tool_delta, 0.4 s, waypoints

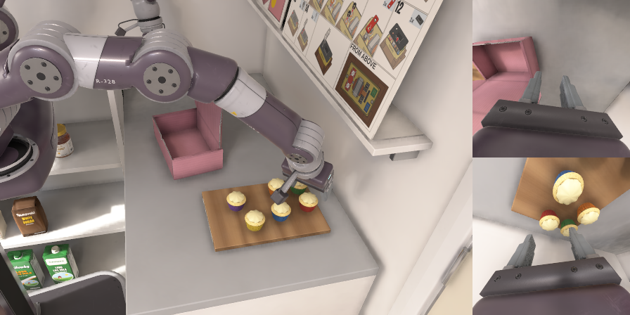R 192 597 642, 26 87 41, -84 -1 54, 68. L -199 527 1049, 18 97 -15, -9 17 98, 39. Base. Camera 683, 2 63 78, 100 -4 0

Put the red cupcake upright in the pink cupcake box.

R496495518502498498500 L501500500500500500500 B500500500
